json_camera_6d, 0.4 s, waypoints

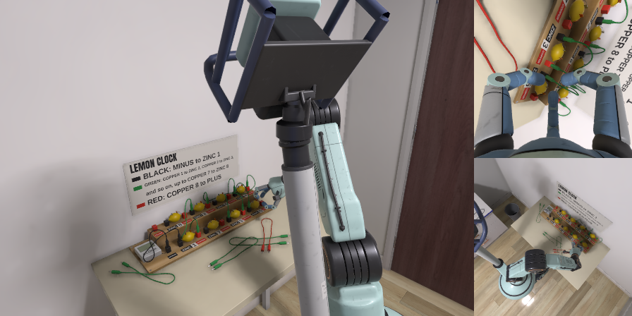R 99 181 1207, -67 56 49, -47 -83 32, 28, tips 0 -22 132, 19 11 132, -19 11 132. Base. Camera 697, -4 -94 -34
{"arm": {"position": [0.099, 0.181, 1.207], "rotation": [-0.582, 0.016, -0.813, -0.466, -0.826, 0.317], "gripper": 0.028, "thumb": [0.000, -0.022, 0.132], "index": [0.019, 0.011, 0.132], "middle": [-0.019, 0.011, 0.132]}, "base": [0.000, 0.000, 0.000]}

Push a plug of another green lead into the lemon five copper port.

{"arm": {"position": [0.066, 0.227, 1.133], "rotation": [-0.748, -0.457, -0.482, -0.235, -0.498, 0.835], "gripper": 0.028, "thumb": [0.000, -0.022, 0.132], "index": [0.020, 0.011, 0.132], "middle": [-0.019, 0.011, 0.132]}, "base": [0.000, 0.000, 0.000]}
